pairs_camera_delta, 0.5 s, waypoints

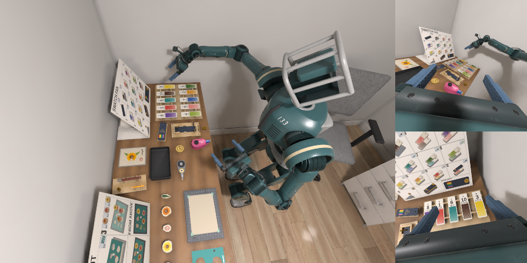R -170 -376 1202, -73 44 52, -12 -84 54, 110. L 120 81 866, -56 -67 48, 82 -49 29, 110. Base. Camera 1004, 7 -55 -83

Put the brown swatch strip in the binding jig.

R: position x=-9 y=+38 z=+56 rotation rx=+0.0 ry=-0.1 rz=+0.0 | L: position x=-5 y=+35 z=+53 | base forward=+0 left=+0 turn_left=+0.0
